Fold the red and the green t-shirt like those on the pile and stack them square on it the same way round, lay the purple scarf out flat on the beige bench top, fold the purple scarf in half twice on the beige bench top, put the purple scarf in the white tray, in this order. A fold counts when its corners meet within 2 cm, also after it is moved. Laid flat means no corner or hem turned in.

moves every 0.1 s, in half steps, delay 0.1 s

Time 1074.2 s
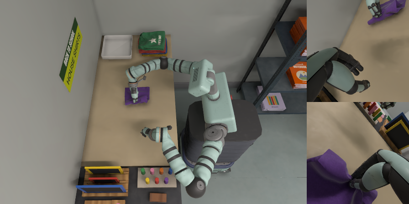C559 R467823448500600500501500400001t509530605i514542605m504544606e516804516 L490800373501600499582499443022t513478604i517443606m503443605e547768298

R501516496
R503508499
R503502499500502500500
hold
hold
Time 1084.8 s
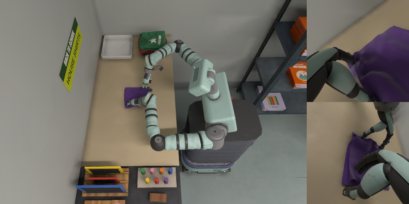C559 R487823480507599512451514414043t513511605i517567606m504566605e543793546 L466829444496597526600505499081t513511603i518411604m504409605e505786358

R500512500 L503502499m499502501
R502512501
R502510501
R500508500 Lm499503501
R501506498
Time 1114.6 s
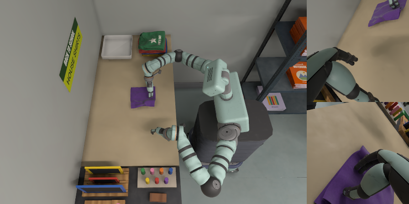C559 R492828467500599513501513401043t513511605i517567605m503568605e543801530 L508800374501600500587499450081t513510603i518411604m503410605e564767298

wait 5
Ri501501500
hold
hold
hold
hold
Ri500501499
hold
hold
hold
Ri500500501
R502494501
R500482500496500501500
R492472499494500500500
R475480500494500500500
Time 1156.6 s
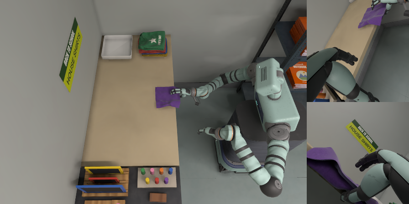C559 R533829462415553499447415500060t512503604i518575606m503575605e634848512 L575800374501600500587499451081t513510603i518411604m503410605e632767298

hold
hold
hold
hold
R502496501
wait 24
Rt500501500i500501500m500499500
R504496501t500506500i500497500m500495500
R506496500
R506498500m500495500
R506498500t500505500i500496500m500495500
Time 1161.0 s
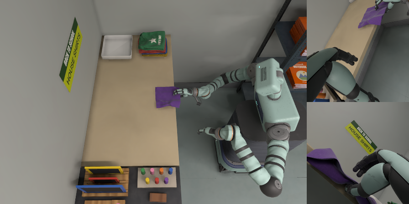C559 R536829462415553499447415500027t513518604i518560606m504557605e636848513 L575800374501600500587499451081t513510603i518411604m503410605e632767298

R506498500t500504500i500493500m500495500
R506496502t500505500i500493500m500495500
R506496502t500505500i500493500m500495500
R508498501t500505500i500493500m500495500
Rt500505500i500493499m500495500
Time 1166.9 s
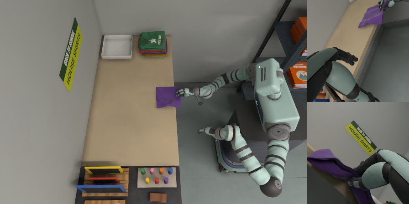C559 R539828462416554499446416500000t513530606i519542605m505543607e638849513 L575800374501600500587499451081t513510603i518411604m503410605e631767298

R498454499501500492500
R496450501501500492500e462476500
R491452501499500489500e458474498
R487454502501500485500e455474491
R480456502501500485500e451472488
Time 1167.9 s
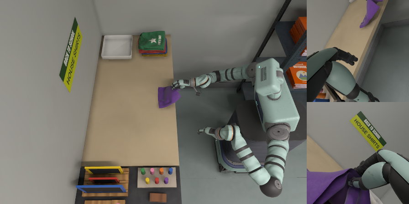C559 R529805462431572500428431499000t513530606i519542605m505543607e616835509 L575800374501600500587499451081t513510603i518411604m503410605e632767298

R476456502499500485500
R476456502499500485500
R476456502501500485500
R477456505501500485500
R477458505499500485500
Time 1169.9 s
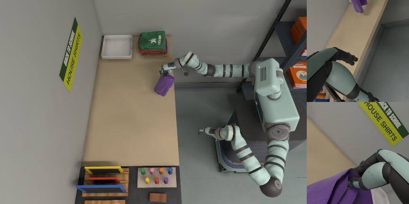C559 R512775466466594500406466499000t513530606i519542605m505543606e591796491 L575800373501600500587499451081t513510603i518411604m503410605e632767298

hold
hold
hold
hold
hold
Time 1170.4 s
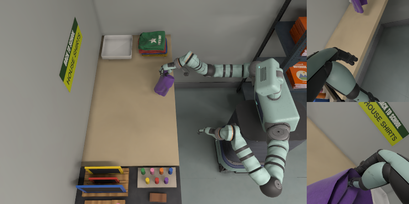C559 R512776466466594500406466499000t513530606i519542605m505543606e591797492 L575800373501600500587499451081t513510603i518411604m503410605e632767298

hold
hold
hold
hold
hold
hold
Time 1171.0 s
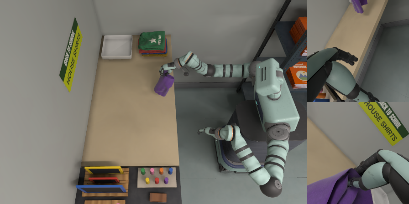C559 R512776466466594500406466499000t513530606i519542605m505543606e591797492 L575800373501600500587499451081t513510603i518411604m503410605e632767298

hold
hold
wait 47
Re501496509
R504496501e503486528
Re506470551
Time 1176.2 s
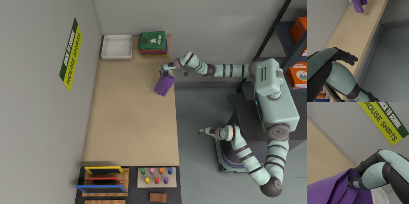C559 R512776466466594500406466499000t513530606i519542605m505543606e591796492 L575800373501600500587499451081t513510603i518411604m503410605e632767298

Re509458560
Re512450557
R504496501e516444552
Re518440546
Re519440538
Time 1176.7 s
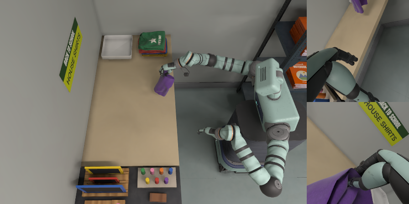C559 R512776466466594500406466500000t513530606i519542605m505543606e594784507 L575800374501600500587499451081t513510603i518411604m503410605e632767298

Re519440530
Re518440521
Re511460510
R504496501
hold
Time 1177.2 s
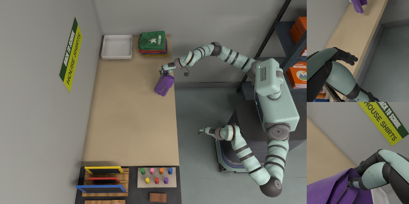C559 R512775466466594500406466500000t513530606i519542605m505543606e599769515 L575800374501600500587499451081t513510603i518411604m503410605e632767298

R502496501
hold
hold
hold
hold
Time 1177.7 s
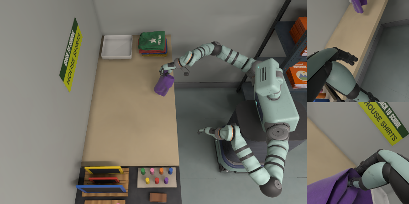C559 R512776466466594500406466500000t513530606i519542605m505543606e599769515 L575800374501600500587499451081t513510603i518411604m503410605e632767298

B503498500
B510494500
B518489500
B525485500
B532481500
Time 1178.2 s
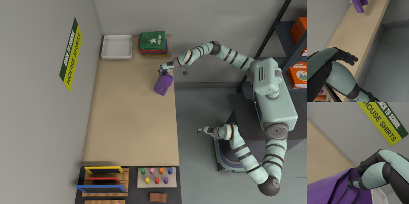C559 R507775469466594500406466499000t513530606i519542605m505543606e592769519 L570800376501600500587499451081t513510603i518411604m503410605e624767303

B539477500
B544474501
B548471501
B552469500
B556467500
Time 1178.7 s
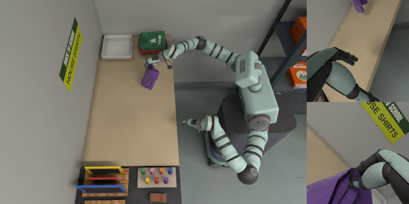C559 R483775483466594500406466499000t513530606i519542605m505543606e566769534 L546800390501600500587499451081t513510603i518411604m503410605e599767317

B558466500
B558465500
B558465500
B558465500
B555467500
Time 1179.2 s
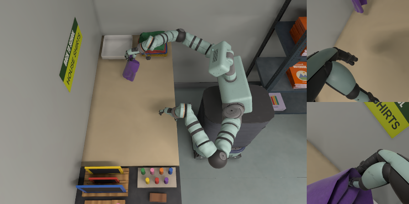C559 R453776500466594500406466499000t513530606i519542605m505543606e540769549 L517800407501600500587499451081t513510603i518411604m503410605e573767332

B552469500
B548471500
B544474501
B538478501
B531481500
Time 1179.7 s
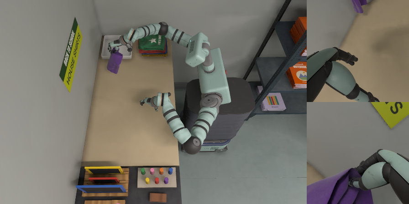C559 R425776516466594500406466499000t513530606i519542605m505543606e512769566 L488800424501600499587499451081t513510603i518411604m503410605e546767349

B524485500
B518490500
B510494500
hold
hold
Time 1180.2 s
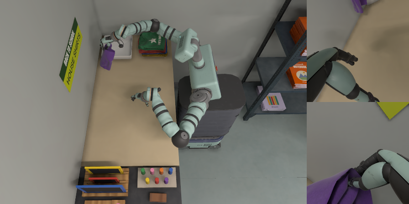C559 R412776524467594500406467499000t513530606i519542605m505543606e500769573 L476800431502600499587498451081t513510603i518411604m503410605e533767356

hold
hold
hold
hold
hold
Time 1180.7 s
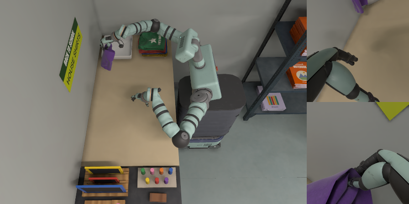C559 R413776523466594500406466499000t513530606i519542605m505543606e500769573 L476800431501600500587499451081t513510603i518411604m503410605e533767356

hold
hold
hold
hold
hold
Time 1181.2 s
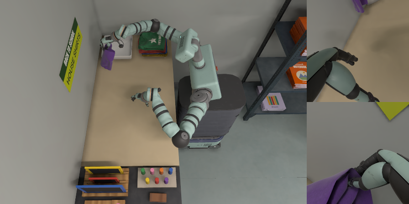C559 R413775523466594500406466499000t513530606i519542605m505543606e500769573 L476800431501600500587499451081t513510603i518411604m503410605e533767356

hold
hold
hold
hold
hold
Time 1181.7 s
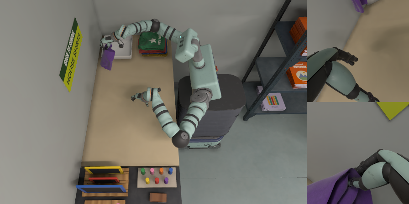C559 R413775523466594500406466499000t513530606i519542605m505543606e500769573 L476800431501600500587499451081t513510603i518411604m503410605e533767356

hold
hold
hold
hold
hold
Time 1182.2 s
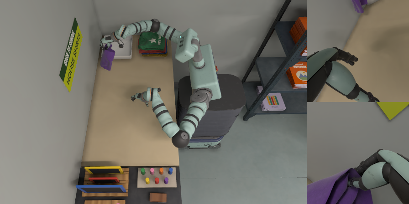C559 R413776523466594500406466499000t513530606i519542605m505543606e500769573 L476800431501600500587499451081t513510603i518411604m503410605e533767356

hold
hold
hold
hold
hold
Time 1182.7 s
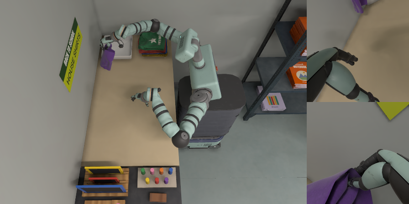C559 R413776523466594500406466499000t513530606i519542605m505543606e500769573 L476800431501600500587499451081t513510603i518411604m503410605e533767356

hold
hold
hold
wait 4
R504496501499506497500
R506496500499512496500
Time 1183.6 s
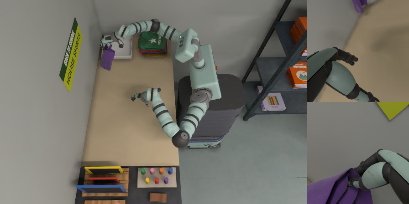C559 R413776523466594500406466499000t513530606i519542605m505543606e500769573 L476800431501600500587499451081t513510603i518411604m503410605e533767356

R509496499498518495500
R511498498498522493500
R511496499498524493500
R511496499496524492500
R511498499496524492500
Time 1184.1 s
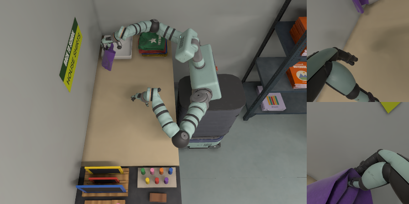C559 R415776523472596503405472516000t513530606i519541605m505542606e498766569 L476800431501600500587499451081t513510603i518411604m503410605e533767356

R511498499498524493500
R511498499499524491500
R511496499497524490500
R509496499496524492500
R508496501498524493500
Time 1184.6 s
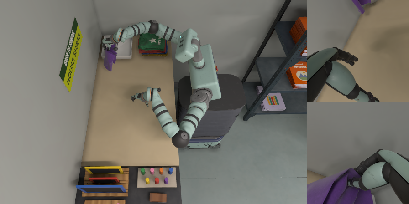C559 R417776523481598506410480539000t513530606i519541605m505542606e497763562 L476800431501600500587499451081t513510603i518411604m503410605e533767356

R511498499498522493500
R511498499496522492500
R510498501496524492500
R510498501498524493500
R510498501496524492500
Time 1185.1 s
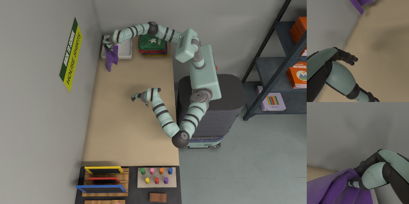C559 R419776522489599506420488558000t513530606i519541605m505542606e495759555 L476800431501600500587499451081t513510603i518411604m503410605e533767356

R510498501496524494500
R509500503495524496500
R509500503493522496500
R509498503491522497500
R510500501492524497500
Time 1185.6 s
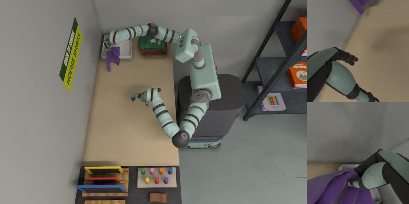C559 R421777523496600503435495576000t513530606i519541605m505542606e495757548 L476800431501600500587499451081t513510603i518411604m503410605e533767356

R512500502493524496500
R512500502493524496500
R509502503492522497500
R511502504492522497500
R512502502491524495500
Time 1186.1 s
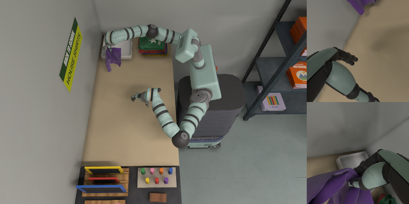C559 R423778523500600495455504589000t513530606i519541605m505542606e495755542 L476800431501600500587499451081t513510603i518411604m503410605e533767356

R511502504493524496500e501490466
R511502504492524497500e501490471
R511500504492524497500e502496469
R511502504491522497500e496502467
R512502502492522497500
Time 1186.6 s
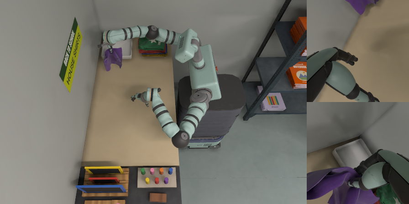C559 R424779523502599488475512596000t513530606i519541605m505542606e496752536 L476800431501600500587499451081t513510603i518411604m503410605e533767356

R511504504495518496500
R509502503497512497500
R508500503498506499500
hold
hold
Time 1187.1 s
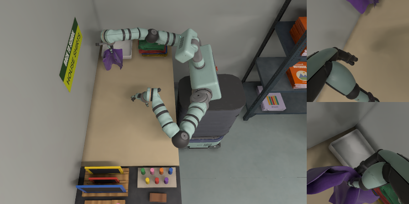C559 R425780522502599483489517598000t513530606i519541605m505542606e496753530 L476800431501600500587499451081t513510603i518411604m503410605e533767356

hold
hold
hold
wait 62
R508504509498500499500
R507508515496500501500
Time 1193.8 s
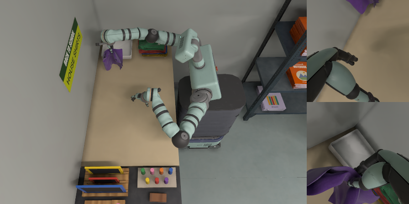C559 R425780523502599483489517598000t513530606i519541605m505542606e496753530 L476800431501600500587499451081t513510603i518411604m503410605e533767356

R509512524494500500500
R507514528494500500500
R507514530494500500500e497502533
R505514529e503502528
R505512529496500501500
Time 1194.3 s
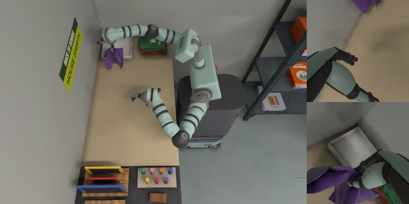C559 R425784528502598479489521597000t513530606i519541605m505542606e496753541 L476800431501600500587499451081t513510603i518411604m503410605e533767356

R505512529496500499500
R505512529496500499500
R505510529496500501500
R504510531
R504510531496500499500
